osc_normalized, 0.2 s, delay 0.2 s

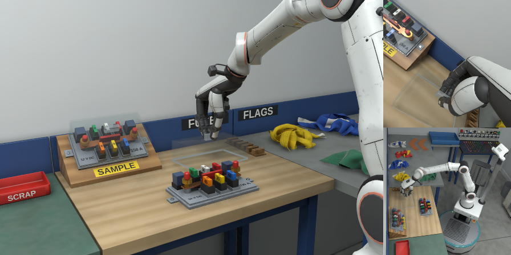R 398 -580 99, 2 2 -100, 67 -74 0, 6, tips 23 50 177, 33 78 178, 9 78 178, -15 62 79, -32 59 72. Base. Camera 310 536 415, 12 -96 -26, -99 -12 -2

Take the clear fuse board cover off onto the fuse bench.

[0.009, 0.013, -0.023, -0.044, 0.022, -0.047, 1.00, 0.000, 0.000, 0.000, 0.000, 0.000, 0.000, 0.000, 0.000, 0.000, 0.000, 0.000, 0.000, 0.000, 0.000, 0.000, 0.000, 0.000, 0.000]
